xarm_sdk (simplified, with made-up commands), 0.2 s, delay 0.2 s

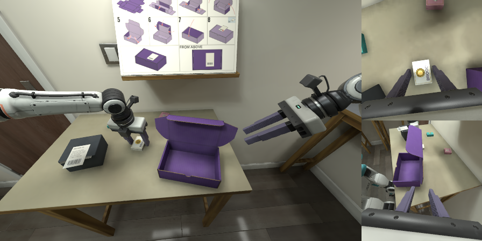R 476 -178 147, 5 66 -75, 98 -17 -9, 45. L 486 261 16, 21 1 -98, 3 -100 0, 69. Base. Camera 154 13 459, 75 12 -65, 15 -99 0
right.set_servo_cartesian([475.6, -177.7, 147.0, -173.2, -41.3, 75.9])
right.set_gripper_position(297)
left.set_servo_cartesian([485.9, 261.3, 15.6, -179.9, -11.9, 1.8])
left.set_gripper_position(456)
base.move(0.0, 0.0, 0.0)

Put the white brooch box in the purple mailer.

left.set_servo_cartesian([485.8, 261.1, 15.6, -179.9, -11.9, 1.8])
left.set_gripper_position(316)
base.move(0.1, 0.0, 0.0)
